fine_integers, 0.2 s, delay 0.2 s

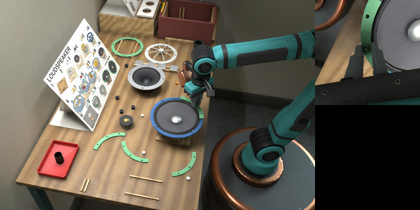R 429 83 933, 0 0 -100, 70 71 0, 15. Base. Camera 448 965 1848, 11 -67 -73, -98 -18 3
42895,8310,93275,-11954,-29011,-10,1505,0,0,0

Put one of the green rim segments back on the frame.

42955,8297,92817,-11960,-29018,-22,0,-2,-3,2
